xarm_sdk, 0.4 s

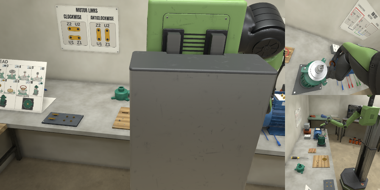R 608 -340 257, 2 1 -100, 83 -55 1, 10, tips 18 29 107, 18 63 108, 6 45 63, -10 42 56. Base. Camera -520 86 767, 89 2 -46, 3 -100 2
arm.set_servo_cartesian([608.2, -340.5, 256.5, 179.4, -0.8, 56.6])
arm.set_gripper_position(86)
arm.move_thumb(17.6, 29.3, 106.9)
arm.move_index(17.7, 63.0, 107.6)
arm.move_middle(6.5, 44.9, 62.9)
arm.move_ring(-9.8, 42.4, 55.9)
base.move(0.0, 0.0, 0.0)

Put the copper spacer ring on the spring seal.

arm.set_servo_cartesian([602.4, -344.3, 231.3, 179.9, 0.0, 57.1])
arm.set_gripper_position(0)
arm.move_thumb(15.7, 34.3, 103.9)
arm.move_index(18.7, 56.9, 105.6)
arm.move_ring(-10.8, 43.4, 55.9)
